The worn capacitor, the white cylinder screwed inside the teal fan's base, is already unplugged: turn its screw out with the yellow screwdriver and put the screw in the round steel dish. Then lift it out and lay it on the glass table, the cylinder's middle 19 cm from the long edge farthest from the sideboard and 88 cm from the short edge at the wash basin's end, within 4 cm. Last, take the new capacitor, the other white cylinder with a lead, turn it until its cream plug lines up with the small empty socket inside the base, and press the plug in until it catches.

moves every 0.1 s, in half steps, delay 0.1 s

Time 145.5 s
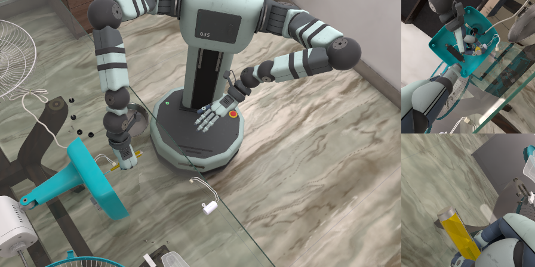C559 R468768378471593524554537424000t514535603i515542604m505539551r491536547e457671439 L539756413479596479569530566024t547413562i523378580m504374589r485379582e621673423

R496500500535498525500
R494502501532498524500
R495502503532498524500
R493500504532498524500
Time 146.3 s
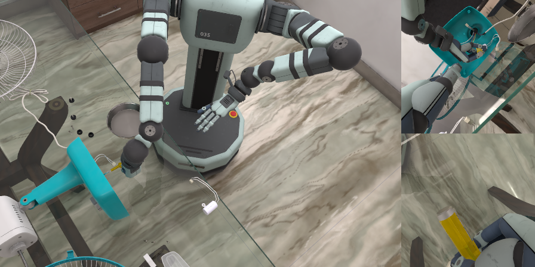C559 R466768379442557558536582456000t515535603i515542604m505539551r491536547e490691426 L539756413479595479569530566024t547413562i523378580m504374589r485379582e621673423

R496498504521498516500
hold
hold
hold
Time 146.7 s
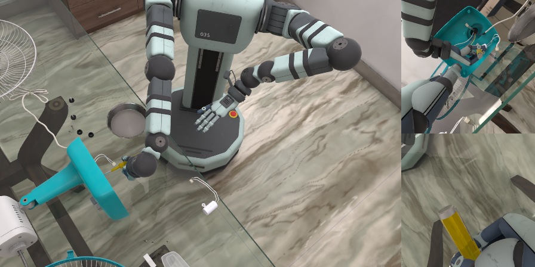C559 R466767378435541564527591470000t515535603i515542604m505539551r491536547e493708426 L539756412479596479569530566024t547413562i523378580m504374589r485379582e621673423

hold
R495498507 Lm500501500
R497496508499502498500
R496496506488502490500 Lm500497496
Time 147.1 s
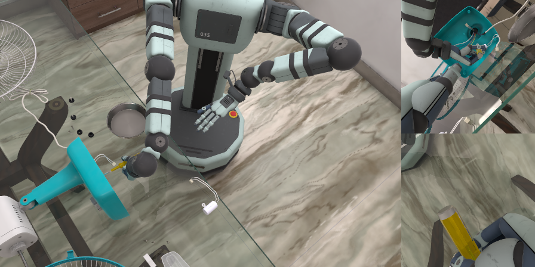C559 R466767378435541564527591470000t515535603i515542604m505539551r491536547e493708426 L539756413479596479569530566024t547413562i523378580m504374590r485379582e621673423

R496496504476504483500
R496496506470506479500
R496496504469506478500
R496496504468504476500
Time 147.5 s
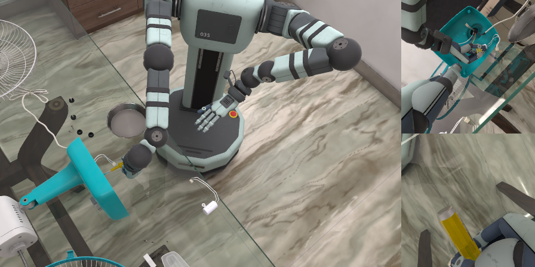C559 R467767379441556559535583456000t514535603i515542604m505539551r491536547e491693426 L539756413479595479569530566024t547413562i523378580m504374589r485379582e621673423

R496496502468504476500
R496496502468506476500
R496498502468506476500
R496498502468506476500
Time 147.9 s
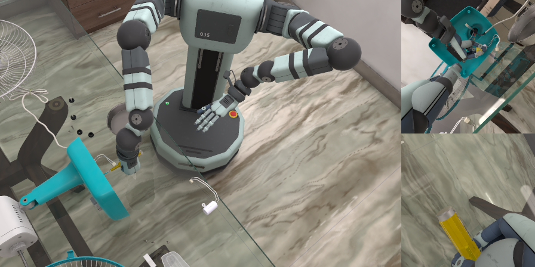C559 R467768378454577544547563439000t514535603i515542604m505539552r491536547e473678431 L539756413479596479569530566024t547413562i523378580m504374589r485379582e621673423

R496500502468506476500
R496500502468506476500
R496500502468506476500
R496500500468504476500
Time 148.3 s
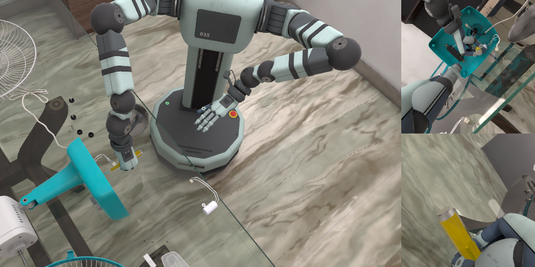C559 R468768378470592525553538425000t514535603i515542604m505539552r491536547e455673439 L539756413479596479569530566024t547413562i523378580m504374589r485379582e621673423

R496500502470504475500
R496500502470504475500
R496500502468506476500
R496502504468506476500
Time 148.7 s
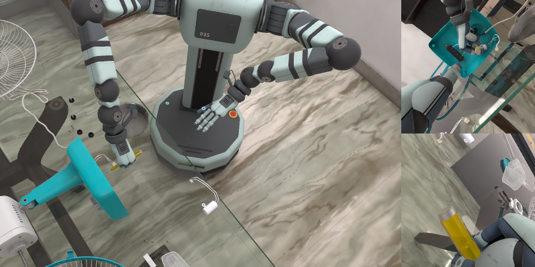C559 R469768377487599504556510418000t514536603i515542604m505539552r491536547e441676448 L539756413479596479569530566024t547413562i523378580m504374589r485379582e621673423

R496502504468504476500
R497504504468504476500 Lm500501500
R498504501468504476500
R499502503471504477500 Lm500497496
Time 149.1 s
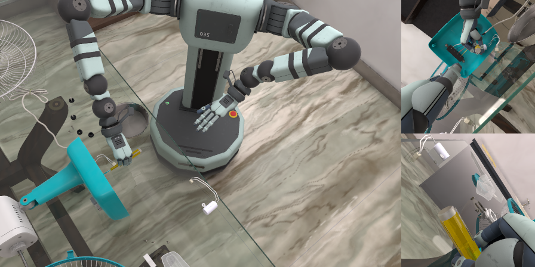C559 R469768376504598480552481417000t514535603i515542604m505539552r491536547e429683457 L539756413479596479569530566024t547413562i523378580m504374590r485379582e621673423

R497502504471504477500
R499504503468502476500
R499502503468502476500
R501502502468504476500
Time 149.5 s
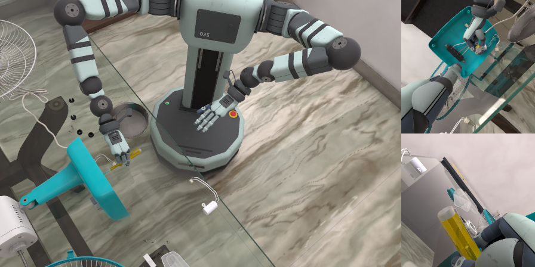C559 R470768376520589458544454423000t514535603i515542604m505539552r491536547e424694463 L539756413479596479569530566024t547413562i523378580m504374589r485379582e621673423

R502502504469504478500
R501500502479502486500
R501500502
hold
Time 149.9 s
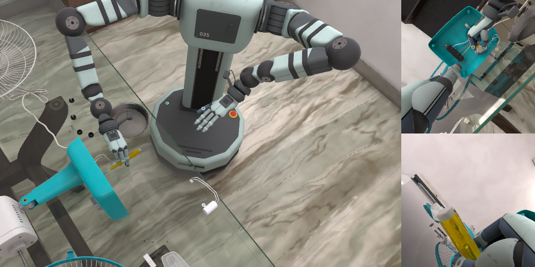C559 R470767375530576442534435432000t514535603i515542604m505539552r491536547e423704464 L539756413479596479569529566024t547413562i523378580m504374589r485379582e621673423

hold
hold
R500500500
R497500499
R497500499511498508500
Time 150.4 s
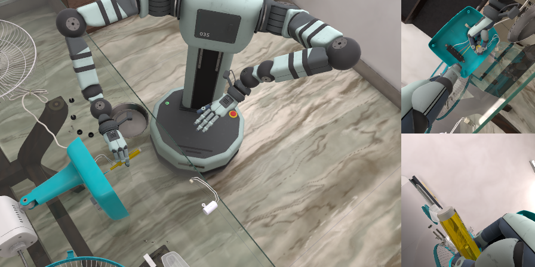C559 R470767375530574441533433433000t514535603i515542604m505539552r491536547e423704464 L539756413479596479569530566024t547413562i523378580m504374589r485379582e621673423

R497502499524496517500
R497500499531496522500
R497500499534496523500
R496500500534498523500
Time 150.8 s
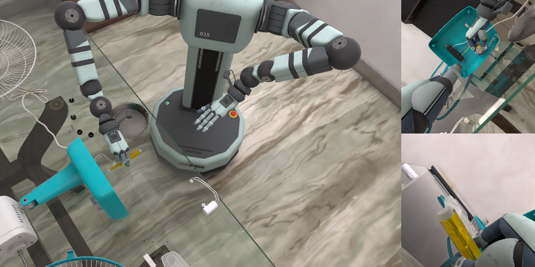C559 R470768375522586454542450425000t514535603i515542604m505539551r491536547e423697463 L539756413479596479569530566024t547413562i523378580m504374589r485379582e621673423

R496500500534498523500 Lm500501500
R496500500534496523500
R497500499534496523500 Lm500497496
R497500499534496523500
